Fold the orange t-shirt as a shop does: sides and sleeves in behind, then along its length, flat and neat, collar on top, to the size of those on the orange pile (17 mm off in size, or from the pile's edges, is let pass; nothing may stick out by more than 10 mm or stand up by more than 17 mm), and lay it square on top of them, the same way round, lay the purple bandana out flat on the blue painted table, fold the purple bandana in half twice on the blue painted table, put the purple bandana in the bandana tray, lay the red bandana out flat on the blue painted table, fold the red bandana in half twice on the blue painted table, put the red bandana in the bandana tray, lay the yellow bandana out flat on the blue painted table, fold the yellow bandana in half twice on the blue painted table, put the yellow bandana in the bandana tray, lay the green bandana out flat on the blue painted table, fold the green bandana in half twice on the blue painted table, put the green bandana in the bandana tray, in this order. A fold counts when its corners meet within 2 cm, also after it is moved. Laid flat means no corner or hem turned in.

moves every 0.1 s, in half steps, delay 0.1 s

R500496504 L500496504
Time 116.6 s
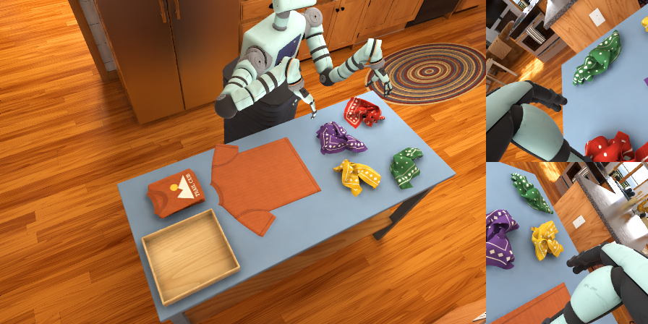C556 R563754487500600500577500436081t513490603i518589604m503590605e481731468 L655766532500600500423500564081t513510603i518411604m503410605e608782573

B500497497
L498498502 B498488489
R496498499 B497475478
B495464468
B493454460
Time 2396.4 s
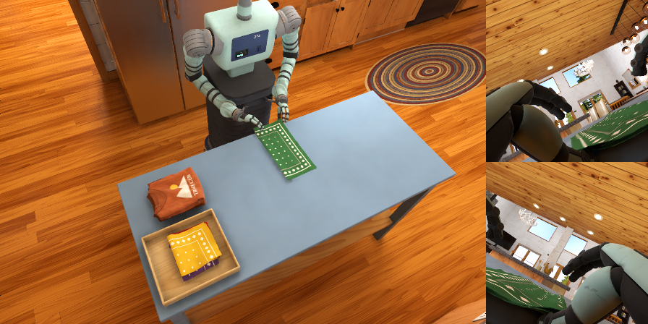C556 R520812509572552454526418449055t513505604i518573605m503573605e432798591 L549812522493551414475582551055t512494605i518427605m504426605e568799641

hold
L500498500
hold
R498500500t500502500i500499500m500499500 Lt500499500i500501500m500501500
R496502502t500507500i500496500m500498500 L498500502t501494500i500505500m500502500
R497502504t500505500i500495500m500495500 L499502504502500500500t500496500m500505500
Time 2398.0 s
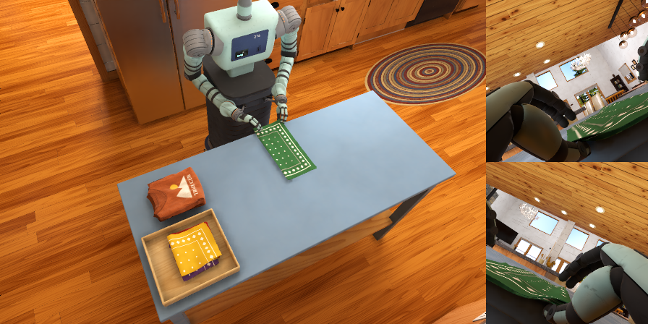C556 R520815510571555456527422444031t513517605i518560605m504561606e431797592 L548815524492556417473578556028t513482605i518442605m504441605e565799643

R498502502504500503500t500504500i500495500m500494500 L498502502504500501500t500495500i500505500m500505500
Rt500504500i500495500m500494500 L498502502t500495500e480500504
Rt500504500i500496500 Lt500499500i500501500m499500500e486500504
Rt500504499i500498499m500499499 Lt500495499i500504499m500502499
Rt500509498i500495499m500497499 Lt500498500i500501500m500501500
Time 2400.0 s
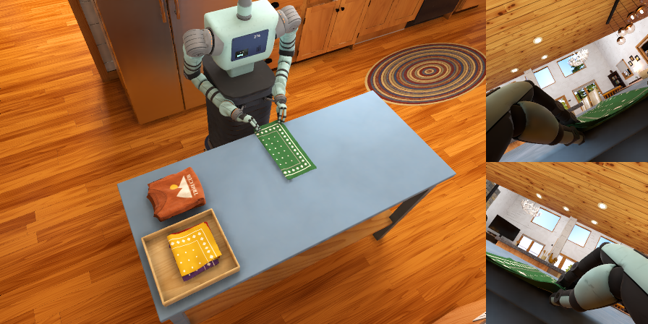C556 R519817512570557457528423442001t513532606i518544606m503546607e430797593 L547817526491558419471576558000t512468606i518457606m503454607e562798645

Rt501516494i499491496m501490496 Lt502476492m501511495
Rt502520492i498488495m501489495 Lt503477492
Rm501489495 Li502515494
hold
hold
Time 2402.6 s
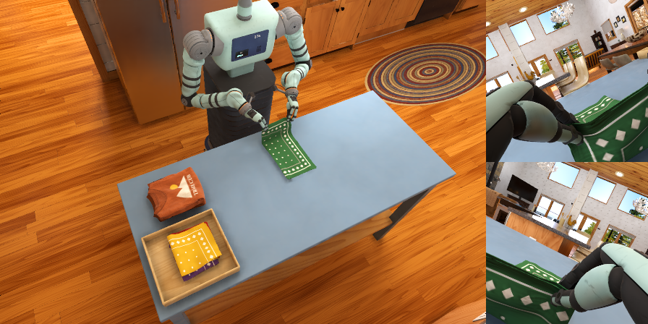C556 R527795496558579482539454421000t512532605i515544606m502543607e431804550 L555796510480579443461547579000t511468606i518458606m504457607e584799617

R513472474515500508500 L513472476517500508500e519490443
R513476474517500508500e542492446 L513474476515500508500
R513478476517500508500e530486436 L511478476515500508500
R511482476515500508500e527482440 L511482476517500508500
R511486476515500508500e533484454 L511486478517500508500
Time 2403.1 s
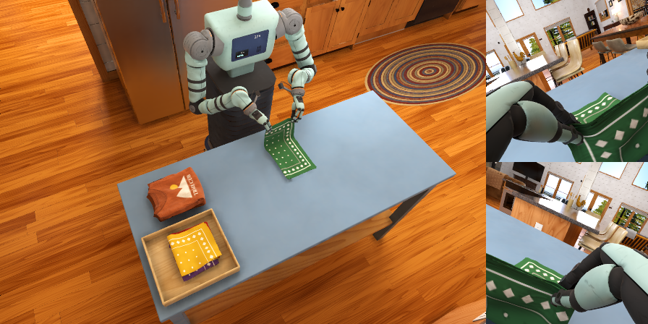C556 R530789489552586496543470415000t512532605i515544606m502543607e443803536 L559790504473586456458530585000t511468606i518458606m504457607e588797601

R511488476517500508500e533482456 L511490478517500508500
R511490476517500510500e522476447 L511490478517500508500
R511492476517500510500e520474447 L513492476517500508500
R511494476517500508500e525478459 L511494476517500508500
R511494474517502508500 L511494476517500508500
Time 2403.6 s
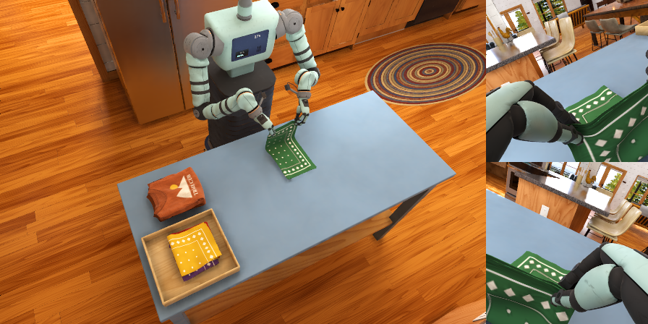C556 R534787483544589510545488411000t512532605i515544606m502543607e450797522 L562788497466589471456512589000t511468606i518458606m504457607e591792589

R511494476515502508500 L511494478515500508500
R511496478513500506500 L514496480513500506500
R511498478511500507500 L512498480511498505500
R509500479511500505500 L509500479511498505500
R510504481509500505500 L510504481511500505500
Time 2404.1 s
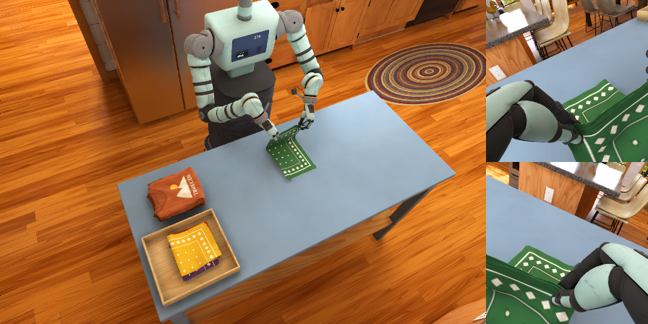C556 R537787476537590523544504410000t512532605i515544606m502543607e458792514 L565787491459590483455496589000t511468606i518458606m504457607e592787579

R510510481509500505500 L510508481509500505500
R510514481508500503500 L510512481506500503500
R510514481506500503500 L510516483506500503500
R508514481506500503500 L510516483506500503500
R508514481506500503500 L510514483506500503500
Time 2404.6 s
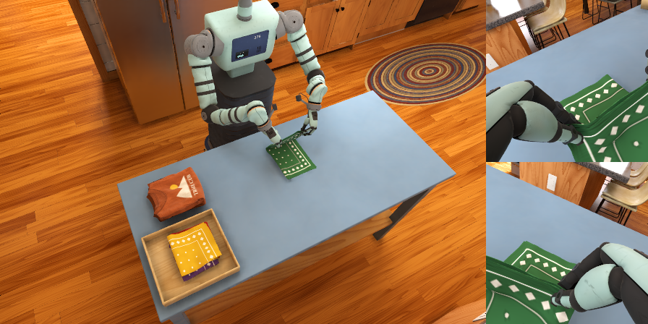C556 R540790470534589531544514411000t512532605i515544606m502543607e461788510 L568791485455589491456486589000t511468606i518458606m504457607e592784574

R510514483506500503500 L510514483506500503500
R508514483506502503500e504484483 L510514483506500503500
R508514483504502503500e500482480 L508514485506500503500
R508514483504500503500e501482480 L508514485506500501500
R508514483506500503500e506482481 L508512485506500501500
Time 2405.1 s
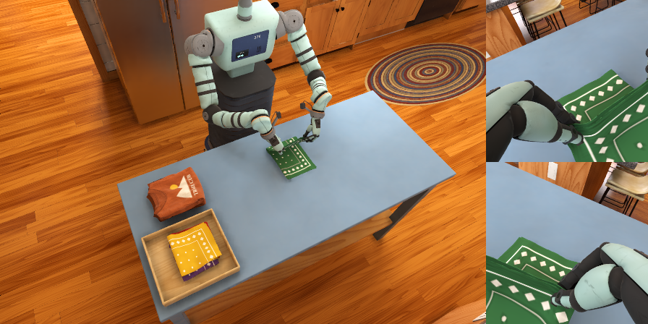C556 R543795465531588537543521412000t512532605i515544606m502543607e463784506 L571796480452588498457479588000t511468606i518458606m504457607e592782570

R506514483506500501500 L508514485504500503500
R508512483504500501500 L508514483504498503500
R508512485504500501500 L508512485504498501500t503484496i499509497m500507497
R508512485504500501500 L508512485504500501500t502485496
R508514483502500502500 L508514485
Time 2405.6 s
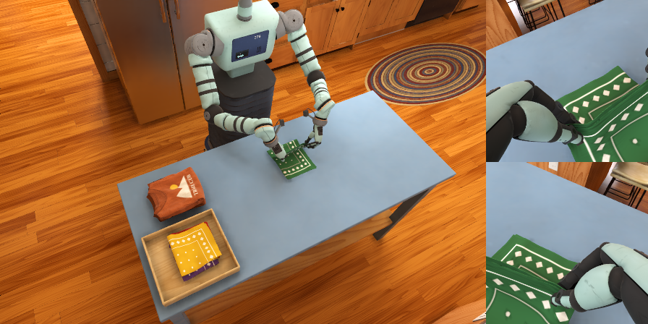C556 R545800460529586542543527414000t512532605i515544606m502543607e465780503 L573801475450587502457473586000t511468606i518457606m503457607e591779566

R508516481502500502500 L510516483502500500500
R510516481 L510516481502500502500
R508514483502502502500 L510514483t503484496
R508512485 L508514487502500500500t503482495i499510496
R506510487500500500500 L507510489t502485496i499509497m501506497
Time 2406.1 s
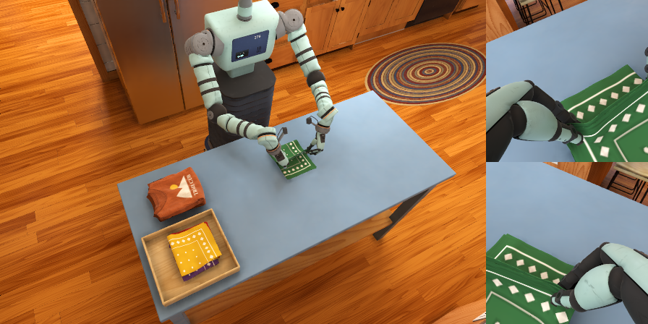C556 R548805454527585544542531415000t512532605i515544606m502543607e469777501 L576806470449586505458470586000t511468606i518457606m503458607e589776561

R503506492 L505506491
R501502496 L501502496t502484496m501507497
hold
hold
hold
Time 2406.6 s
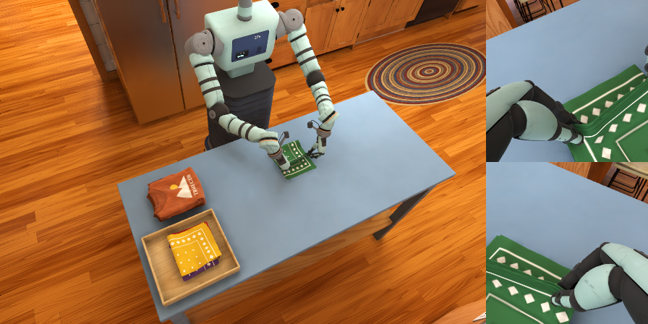C556 R550807452527585545542531415000t512532605i515544606m502543607e471775500 L577808468449586506458469585000t511468606i519458605m503458607e588775559

hold
hold
R497496504 L499494504
hold
L499496504
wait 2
R500498500 L500498500
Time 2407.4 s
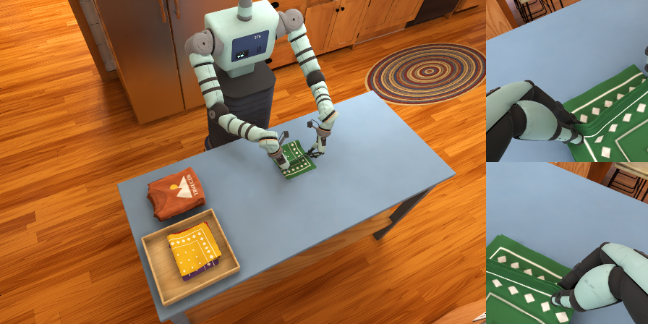C556 R549807452527585544542531415000t512532605i515544606m502543607e471775500 L577808468449586506458469585000t511468606i519458605m503458607e588775559

R500498498502500500500 L502498500500500502500
R501500496502500502500 L502500498
R501500494e507482489 L503502494502500500500
R503502492e504478485 L505504491502500500500
R503504492502500500500e508478487 L505504491502500502500
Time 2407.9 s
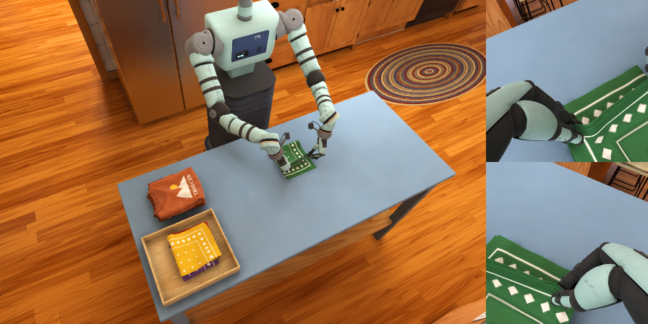C556 R550808451526585545542532415000t512532605i515544606m502543607e472773499 L578809466448585506458468585000t511468606i519458605m503458607e588774558

R505502489504500501500 L507504491502500502500
R505504489 L507506489502500502500
R505504489 L507506489
R503502492502502502500 L505504491502500500500t502482495i498509496
R503500492 L505504493t502484496
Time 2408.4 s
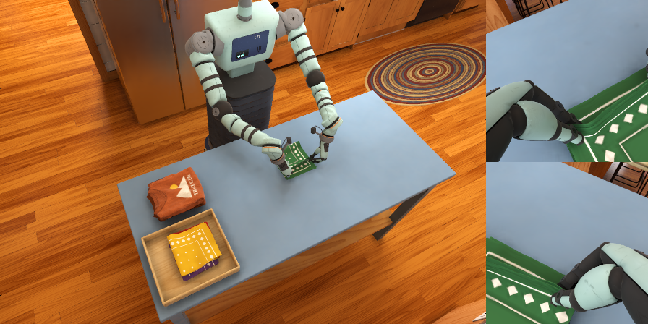C556 R552810447525584548542535416000t512532605i515544606m502543607e475768497 L580811463447584508459465584000t511468606i519458605m503458607e586770554

R503502494 L505502493i498508497
R501500496500500500500 L504500498502498502500
R500498498 L502498500
L500498502500500500500
L498496502
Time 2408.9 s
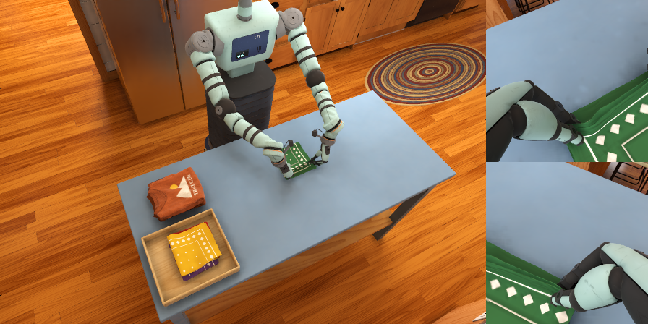C556 R553811445525584549541536416000t512532605i515544606m502543607e479764496 L581813461446584510458463583000t511468606i518458606m503458607e585766550

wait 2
L500496504
R498496502
R500496502 L502496502
R500496502
R500496502 L502498502
R500496502 L504498501
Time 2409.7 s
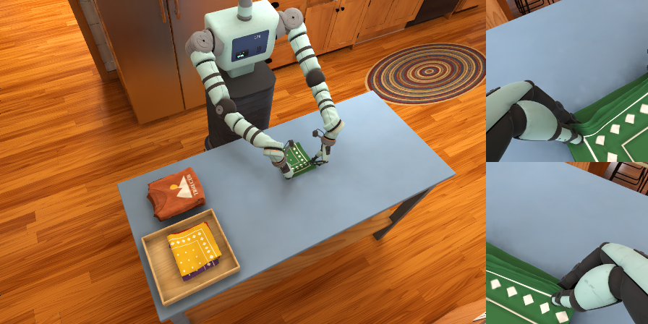C556 R553811445525584548541536416000t512532605i515544606m502543607e479763496 L581813461446584509459464584000t511468606i518458606m503458607e585766550

hold
R499496504 L500496502
R499496504 Lt503483495i499509496
Li499509497
Lt502484496
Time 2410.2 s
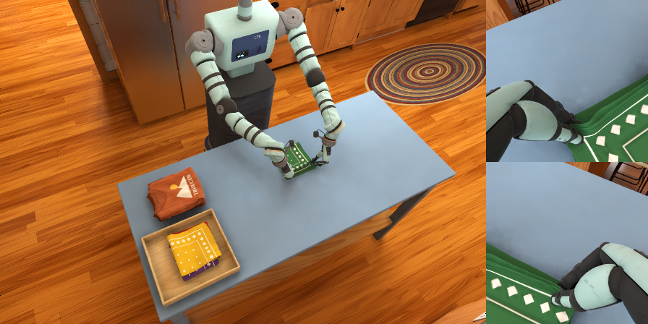C556 R554812445525584548541536416000t512532605i515544606m502543607e480763496 L582813460446584510459464583000t511468606i519458606m503458607e585765549

hold
hold
hold
hold
L499496506
hold
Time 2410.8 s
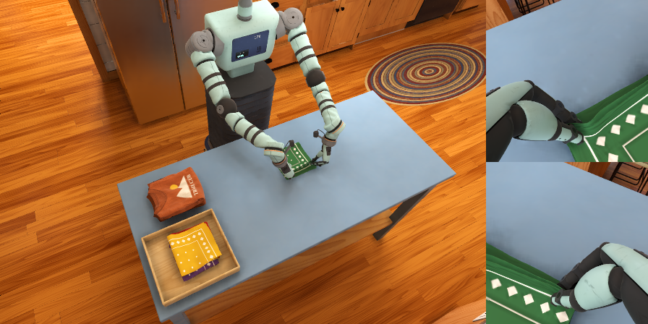C556 R554812445525584548541536416000t512532605i515544606m502543607e480763496 L582813460446584510459464584000t512468606i520458606m503458607e585765549

hold
hold
R495494505t502517494i502489496m501493497 L499494504t502486496i497507497m501505497
R495494507t502508497i502497498m501500498 L497494506t501494498i498500499m501498498
R495494507t501497499i502508501m501507499 L497494508t501503499i499492500m501492498
Rt500493499i500510500m501509499 L499494506t501509499i499490500m500489500
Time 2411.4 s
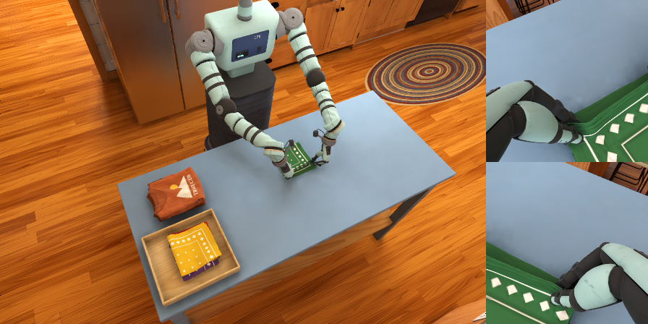C556 R553811446525584548541536416000t513533605i517544606m503545606e479764496 L582813461446584510459464584000t511467606i518456606m503456607e585766550

R497494504t500491499i500510499m501509499 L499494506t501509498i499490500m500490499
Rt500494500i500505499m500505500 Lt501506499i500494500m500494500
R497496504i500501500 L500494504i500498500m500498499
R495494505
Lm500501500
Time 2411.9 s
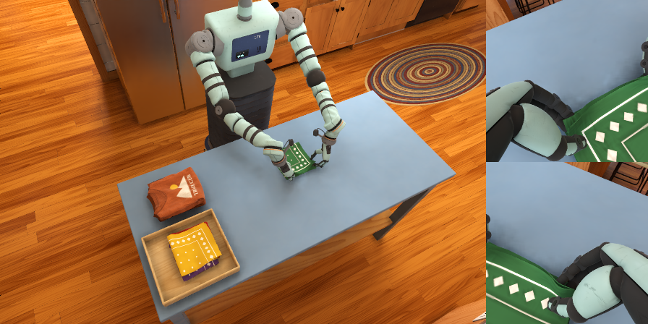C556 R553811446525584548541536416016t513525604i517554605m503553605e479764496 L582812461446584510459464584016t513475604i518446606m503446605e586766551

R496494502t500498500i500502500m500502500 L501494506t500502500i500498500m500498500
R496496500t500497500i500503500m500503500 L503494506t500503500i500497500m500497500
R494496497 L504496503
R493494495 L506496501
R493494493 L508494501
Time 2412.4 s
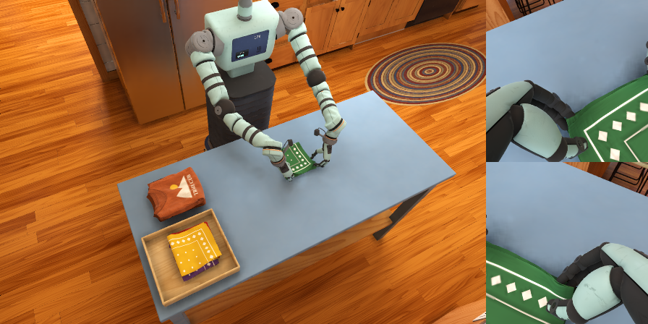C556 R552811445525584548541536416021t513523605i517556606m503556605e478764496 L583812462446584510459464584021t513477604i518444606m503444605e586766551

R493494493 L510494501
R493494493t500499500i500501500m500501500 L510494501t500501500i500499500m500499500
R493494491 L512494501
R491494491 L512494501
R493494489t500499500 L512494501t500501500
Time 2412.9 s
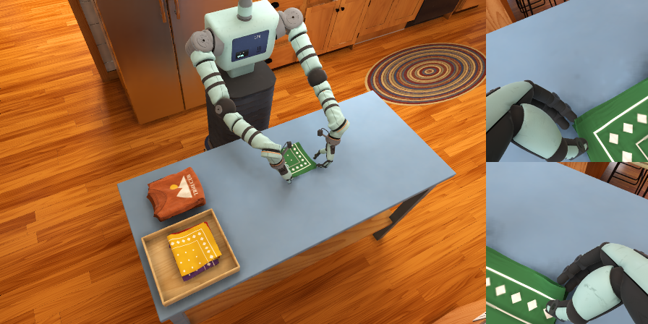C556 R551810442525584549541536416023t513522604i517557606m503557606e479762495 L587812461446584510459464584023t513478604i518443606m503443605e587764550

R493494489 L512494501
R493494493 L510494499
R496492497 L506492501
R496488500 L502486502
R497480504 L499482504
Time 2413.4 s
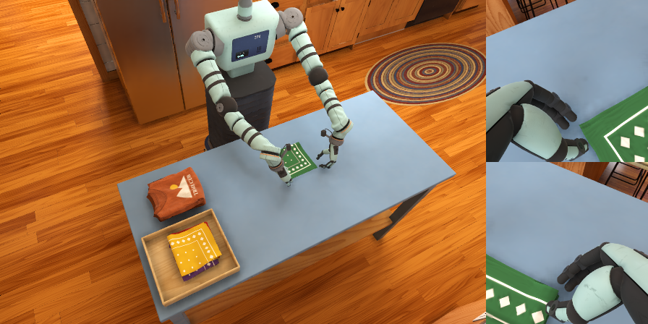C556 R550809439525584549541536416023t513521604i517557606m503557606e480758494 L590811460446584510459464584024t513479604i518443606m503443605e587760548

R497474504 L497476504
R497472504 L499470504
R497470504 L499468504
R497472504t500498500i500502500m500502500 L499472506t500503500i500497500m500497500
R495474505498498500500t500495500i500505500m500505500 L499474508498502498500t500505500i500495500m500495500
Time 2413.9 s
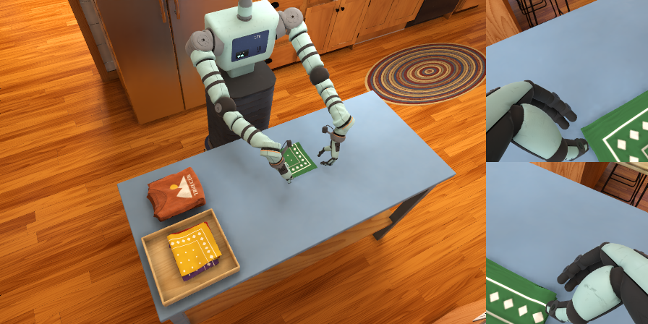C556 R549803439525584548541536416023t513521604i517557606m503557606e479758493 L590804460446584509459464584024t513479604i518443606m503443605e588760548

R491476507496498500500m500505500 L501476510496502497500
R483478508490498499500 L504476516493502493500
R475480509486496500500 L505476524493504489500
R467480512482494500500 L508478529490506485500
R462480515478492499500 L508478533486508484500
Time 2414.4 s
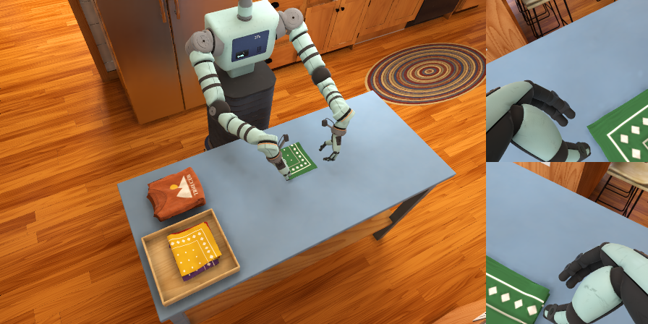C556 R545798440524588541543528414033t512517604i517562606m503562606e473763493 L591799463453588506459472587033t513483604i518438606m503438605e592764553

R456482516476492499500 L511478539483508480500
R452484516474492499500 L513480543481508478500
R450484516470490500500 L516482546481510476500
R452486518470490500500 L514484545483510478500
R469490512482494500500 L508490529490506487500
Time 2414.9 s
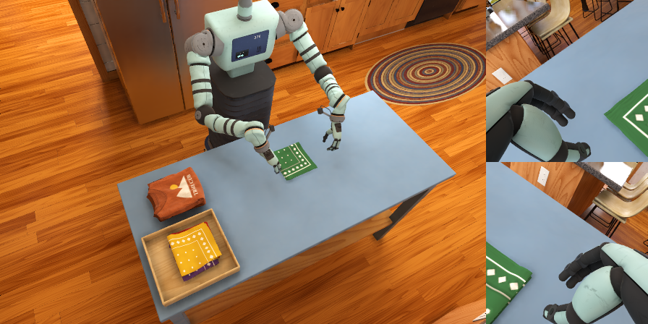C556 R532794443522596518550505414033t512516604i517562606m503562606e456774496 L596794474472596493462496593033t513484604i518438606m503438605e599774568

R489496505
L500498500500500500500
hold
hold
hold
